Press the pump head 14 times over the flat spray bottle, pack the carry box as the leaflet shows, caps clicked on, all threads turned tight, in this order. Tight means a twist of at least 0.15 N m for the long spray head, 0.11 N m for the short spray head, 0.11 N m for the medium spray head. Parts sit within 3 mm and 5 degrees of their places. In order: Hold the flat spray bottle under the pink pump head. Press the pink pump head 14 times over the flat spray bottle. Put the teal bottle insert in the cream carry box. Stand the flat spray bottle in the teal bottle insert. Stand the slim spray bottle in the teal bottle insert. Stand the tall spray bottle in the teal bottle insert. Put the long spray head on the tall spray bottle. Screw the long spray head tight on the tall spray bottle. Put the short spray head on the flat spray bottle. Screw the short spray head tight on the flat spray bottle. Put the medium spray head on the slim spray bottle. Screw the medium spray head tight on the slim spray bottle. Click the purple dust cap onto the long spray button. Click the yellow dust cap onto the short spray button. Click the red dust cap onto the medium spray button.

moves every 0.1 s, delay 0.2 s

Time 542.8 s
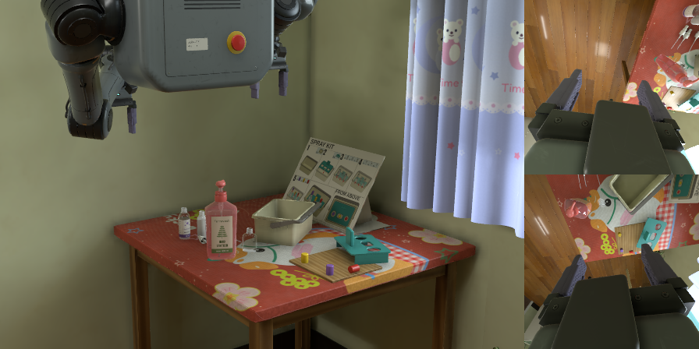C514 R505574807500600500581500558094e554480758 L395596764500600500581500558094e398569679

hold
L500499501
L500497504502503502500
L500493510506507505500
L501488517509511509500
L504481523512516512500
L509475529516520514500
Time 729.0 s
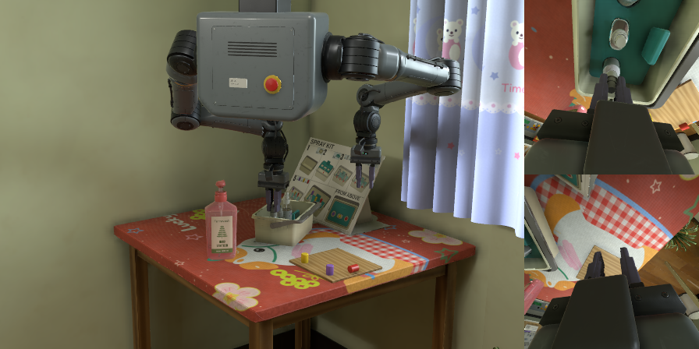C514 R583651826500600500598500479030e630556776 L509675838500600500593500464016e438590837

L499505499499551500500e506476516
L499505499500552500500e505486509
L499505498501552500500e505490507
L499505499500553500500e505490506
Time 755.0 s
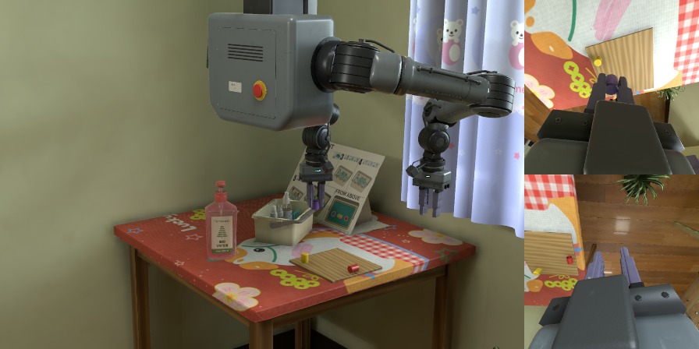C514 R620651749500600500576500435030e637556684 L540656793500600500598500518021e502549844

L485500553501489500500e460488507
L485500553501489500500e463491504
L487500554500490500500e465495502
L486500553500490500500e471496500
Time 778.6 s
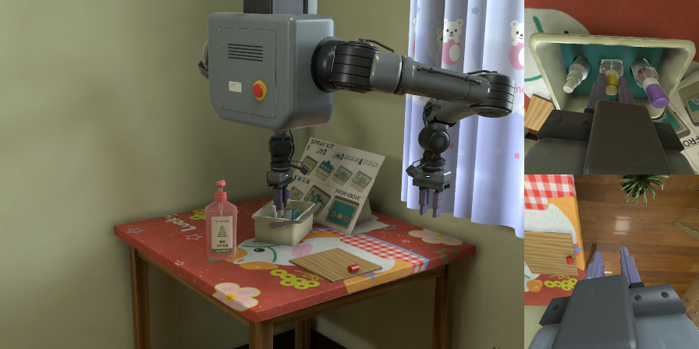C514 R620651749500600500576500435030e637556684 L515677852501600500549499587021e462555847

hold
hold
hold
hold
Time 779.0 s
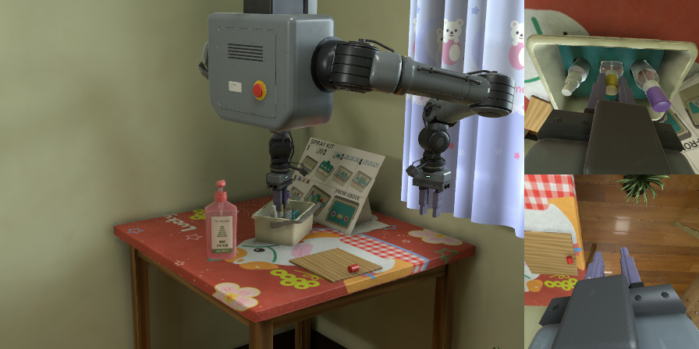C514 R620651750500600500576500435030e637556684 L515678853500600500549500587024e462555847

hold
L500497500
L501482499500499500500
L503468496501498499506e488483501
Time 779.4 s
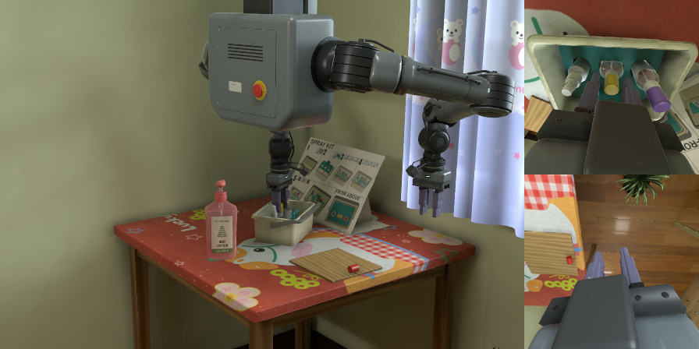C514 R620651749500600500576500435030e637556684 L514678852500600500549500587038e462555847

L511472481502493497500
L518486465503488495500
L523496456503486493500
L525499455503485492500
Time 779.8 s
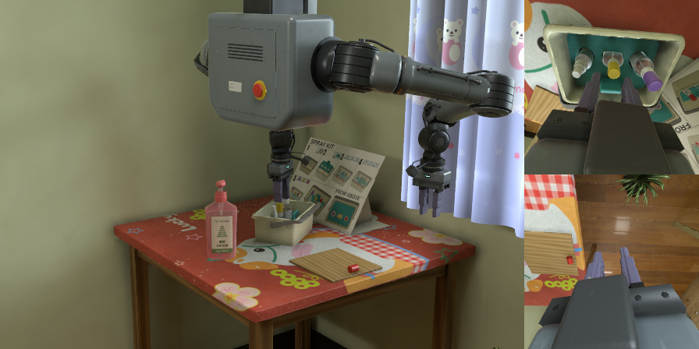C514 R619651750500600500576500435030e637556684 L518667847504600503542496591043e458551847

L524499455503484492500
L524499455503484491500e520512500
L524500455502485491500
L524500455502485491500
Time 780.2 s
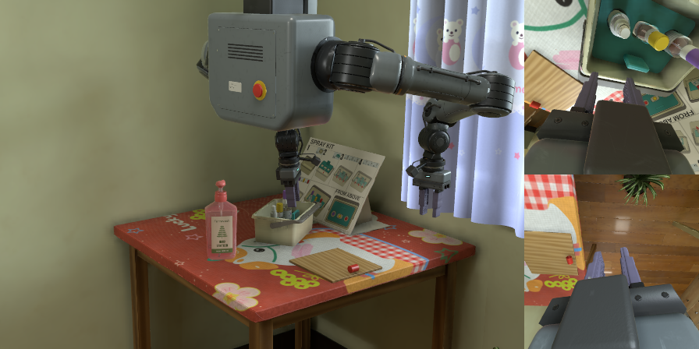C514 R620651750500600500576500435030e637556684 L528666827514599510518487598044e464556847

L524500455502485491500
L524500455501485491500
L524499455501485490500
L524499455501485490500
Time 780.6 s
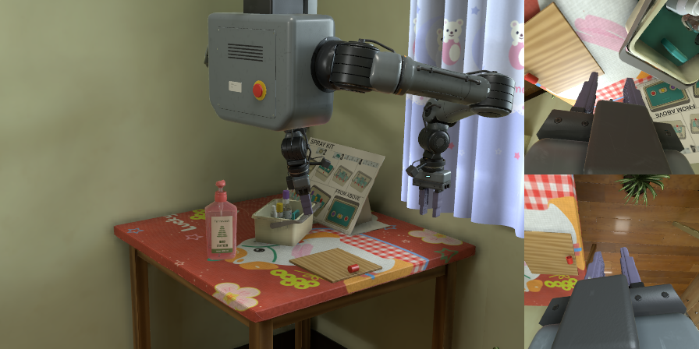C514 R620651750500600500576500435030e637556684 L538666810523596517496484599044e474563846

L524501455500485490500
L524504455500486489500
L523509456500486489500
L523514457499486490500
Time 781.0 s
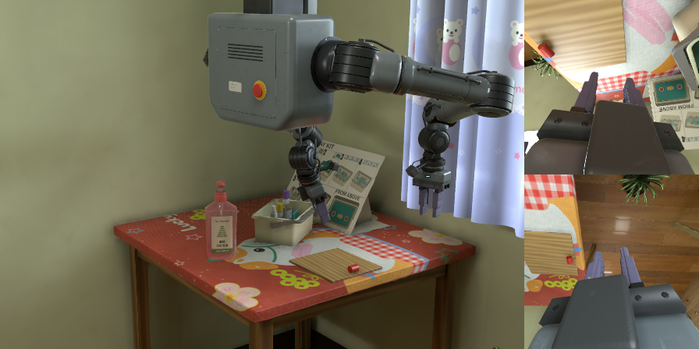C514 R620651749500600500576500435030e637556684 L549666790533591524472485595044e490577839

L521521460499488490500
L519526463499489490500
L517526470500491491500
L513524475499493493500
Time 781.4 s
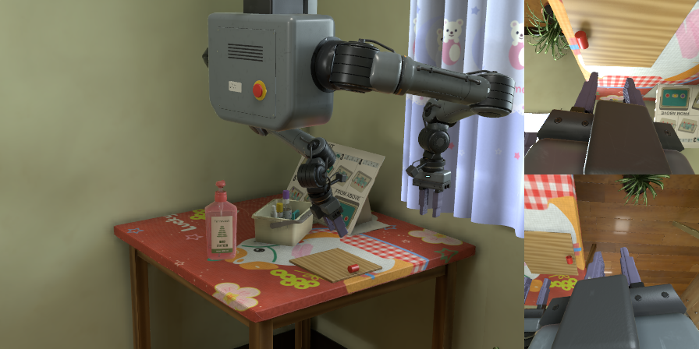C514 R620651749500600500576500435030e637556684 L560674769542585531449493586044e507594820

L509517483499495495500
L505510491500497497500
L502505496
L501502498
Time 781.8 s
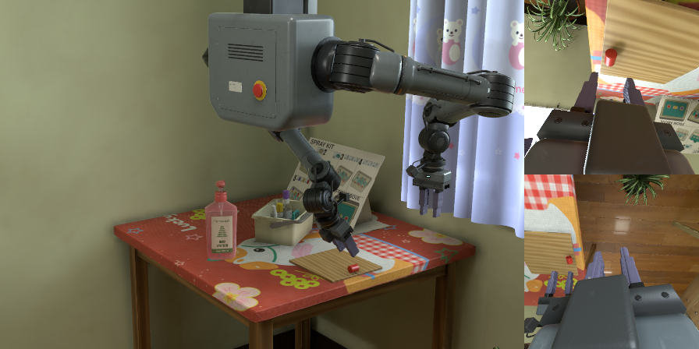C514 R620651749500600500576500435030e637556684 L565683759547581536440499580044e516596811

L500501499499500500500
hold
L500500500
hold
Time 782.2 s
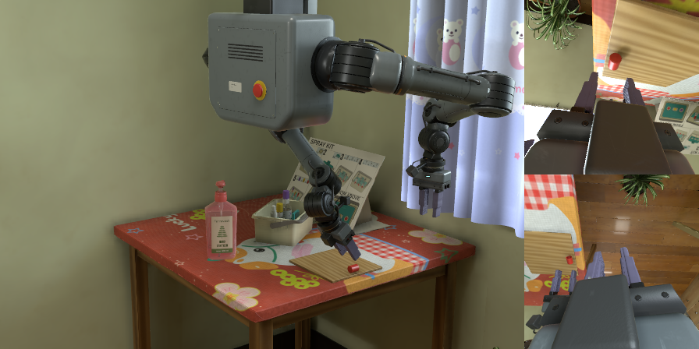C514 R620651749500600500576500435030e637556684 L565684758547581535440500580044e517596810

hold
hold
L502510503
L504519506
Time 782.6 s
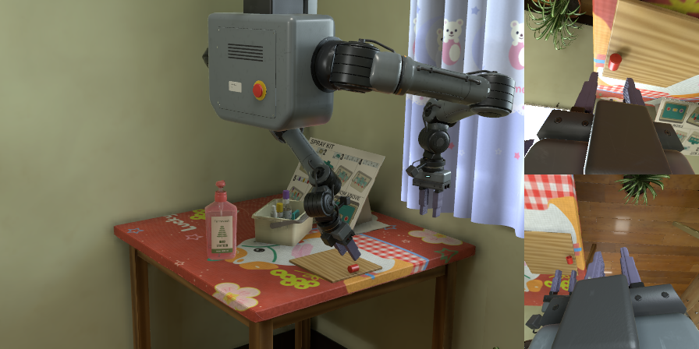C514 R620651749500600500576500435030e637556684 L565684758547581535440500580044e517596810

L506519506
L505517505
L504516504
L504514503
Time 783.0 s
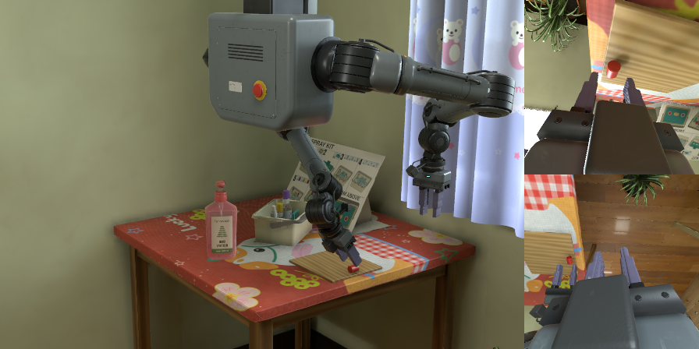C514 R620651749500600500576500435030e637556684 L567691760547581535440500580044e523593808

L503508502
hold
hold
L499500500500500500460
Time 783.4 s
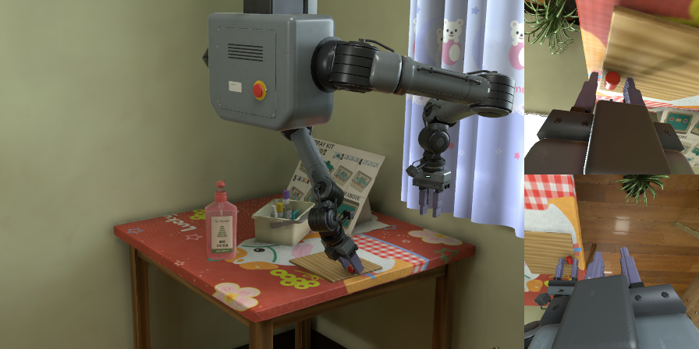C514 R620651749500600500576500435030e637556684 L569696762547581535440500580044e524593806

L500500500500500500460
L500500500500500500460
hold
hold
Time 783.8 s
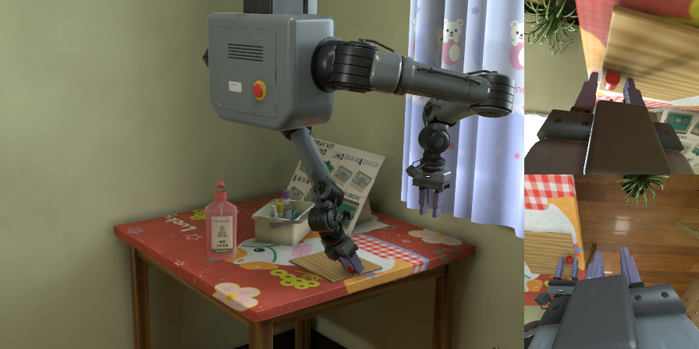C514 R620651749500600500576500435030e637556684 L569696762547581535440500580044e524593806

L500500500500500500467
hold
hold
hold
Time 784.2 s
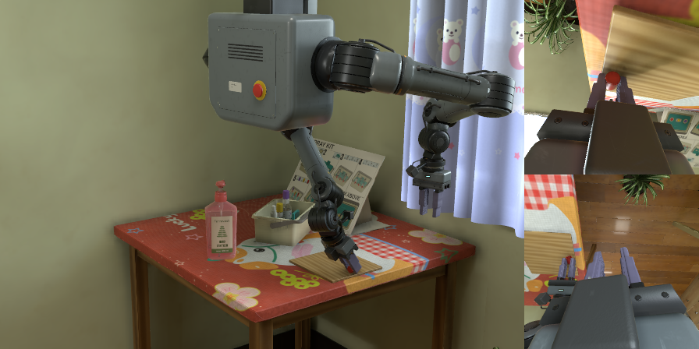C514 R620651749500600500576500435030e637556684 L569696762547581535440500580021e524593806

hold
hold
hold
hold
